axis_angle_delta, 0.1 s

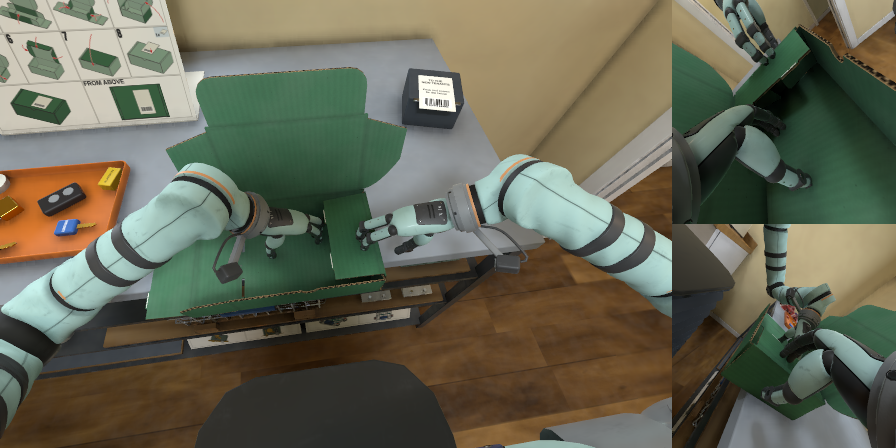R 344 -124 889, 5 35 -93, 12 93 36, 49, tips 13 10 104, 17 71 104, 3 73 104. L 390 16 834, 1 0 -100, -27 96 0, 69, tips 12 2 104, 17 -80 105, 2 -79 104. Base. Head -8 50. Camera 154 -12 1304, 50 -9 -86, -14 -99 2

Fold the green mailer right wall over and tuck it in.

right position: 0.0 0.4 -2.9; rotation: -0.99 0.12 0.00 0.9; gripper: 3.6; thumb: 0.0 0.0 0.0; index: 0.0 -0.4 0.1; middle: 0.0 -1.0 0.1
left position: -0.1 0.0 -0.8; rotation: -0.12 0.95 -0.29 0.4; gripper: 6.8; thumb: 0.1 -0.1 0.0; index: 0.0 0.0 0.0; middle: 0.1 -0.1 0.1
base: 0.0 0.0 0.0
